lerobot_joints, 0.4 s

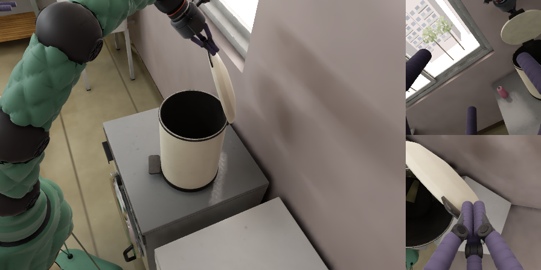R joints 2 11 22 73 116 -68 -1, 602 -438 605, 23 -62 -75, 26 -71 66, 2. L joints -6 -36 28 125 94 39 48, 415 46 742, 64 -76 -7, -77 -63 -13, 102. Torso joints 490. Camera -161 -634 1155, 62 16 -77, 34 -94 8
{"right_j1.pos": 1.9, "right_j2.pos": 11.0, "right_j3.pos": 22.3, "right_j4.pos": 72.6, "right_j5.pos": 115.8, "right_j6.pos": -67.6, "right_j7.pos": -1.3, "right_grip.pos": 2, "left_j1.pos": -6.1, "left_j2.pos": -35.8, "left_j3.pos": 28.0, "left_j4.pos": 125.5, "left_j5.pos": 93.6, "left_j6.pos": 38.6, "left_j7.pos": 48.4, "left_grip.pos": 100, "t1.pos": 489.6}

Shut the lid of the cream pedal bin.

{"right_j1.pos": -1.0, "right_j2.pos": 8.0, "right_j3.pos": 25.0, "right_j4.pos": 77.3, "right_j5.pos": 114.9, "right_j6.pos": -68.4, "right_j7.pos": 4.1, "right_grip.pos": 0, "left_j1.pos": -6.1, "left_j2.pos": -35.8, "left_j3.pos": 28.0, "left_j4.pos": 125.5, "left_j5.pos": 93.7, "left_j6.pos": 38.5, "left_j7.pos": 48.4, "left_grip.pos": 100, "t1.pos": 489.7}
